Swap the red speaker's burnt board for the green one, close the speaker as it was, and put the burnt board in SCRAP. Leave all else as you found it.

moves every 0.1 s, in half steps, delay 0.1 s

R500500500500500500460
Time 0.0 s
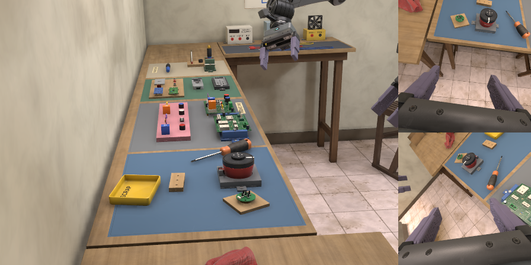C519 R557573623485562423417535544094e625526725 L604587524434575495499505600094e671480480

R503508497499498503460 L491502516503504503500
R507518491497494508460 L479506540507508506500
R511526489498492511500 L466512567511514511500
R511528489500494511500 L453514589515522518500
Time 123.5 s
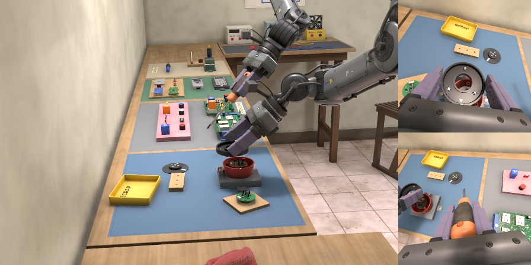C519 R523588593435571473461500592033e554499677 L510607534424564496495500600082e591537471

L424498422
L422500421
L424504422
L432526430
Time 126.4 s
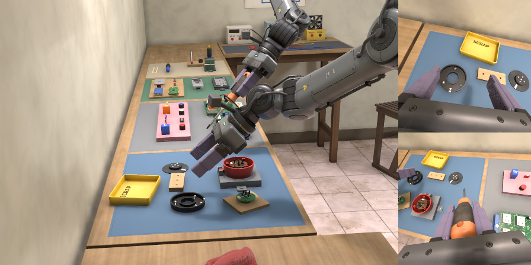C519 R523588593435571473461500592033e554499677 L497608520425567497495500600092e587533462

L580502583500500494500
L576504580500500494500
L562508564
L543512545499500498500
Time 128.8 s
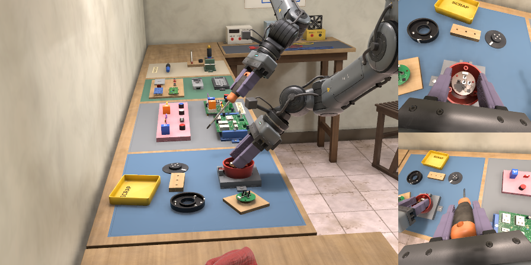C519 R523588593435571473461500592033e554499677 L518621542430571497495500600050e592539480

hold
L500500500
L500500500500500500494
hold
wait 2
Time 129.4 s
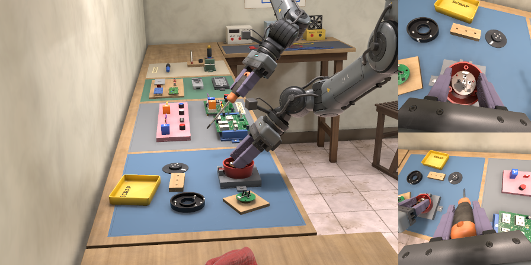C519 R523588593435571473461500592033e554499677 L518621542430571497495500600045e592539480

hold
L500492500
L500484500
L499472498
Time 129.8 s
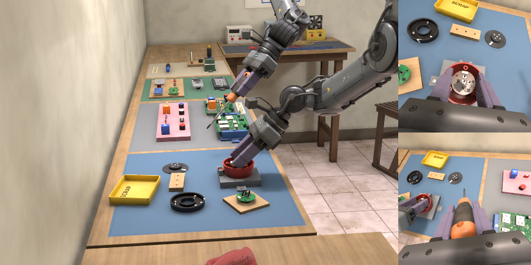C519 R523588593435571473461500592033e554499677 L518618542430571497495500600045e592538479

L495460498
L471450492500502500500
L443446486500504500500
L416462477500508500500
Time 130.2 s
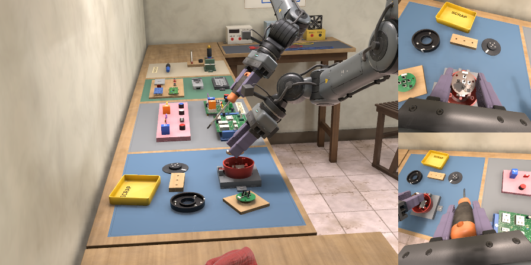C519 R523588593435571473461500592033e554499677 L512609540430571498496500600045e589537474

L399486473500510500500
L391498469500508500500
L390500472500508500500e462490496
L392500471500508500500e460490503
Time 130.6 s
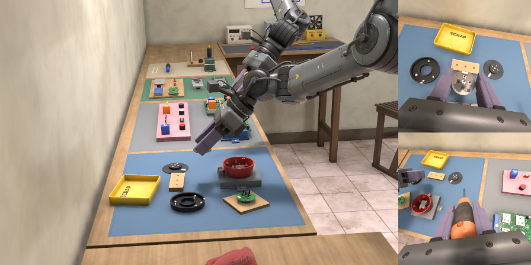C519 R523588593435571473461500592033e554499677 L486607533430571503504500600045e580534470

L394500471500510500500e453488506
L392500471500510500500
L395504472502508499500
L407526476502508499500
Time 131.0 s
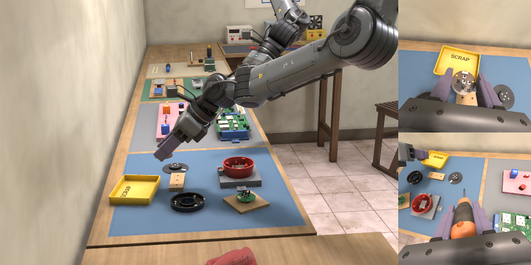C519 R523588593435571473461500592033e554499677 L465607527430571507509500600045e568531473

L426550482500506500500
L460560490
L489556498500502500500
L504534499
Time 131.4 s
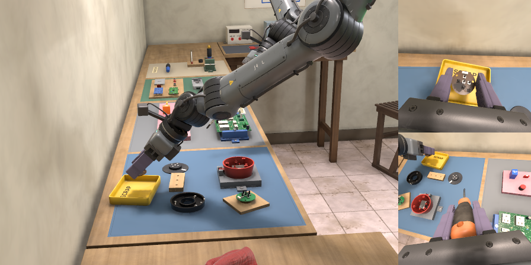C519 R523588593435571473461500592033e554499677 L455619525430571509513500599045e558528484

L502510499
hold
hold
hold
hold
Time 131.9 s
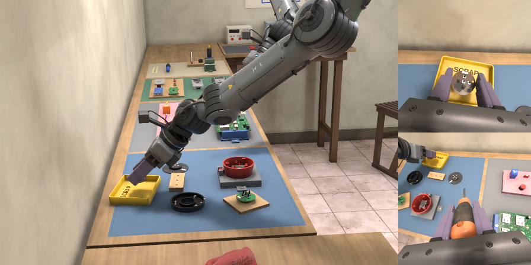C519 R523588593435571473461500592033e554499677 L455620525430571509513500599045e558528485

L506518498
L510534498
L506534500
L500526500
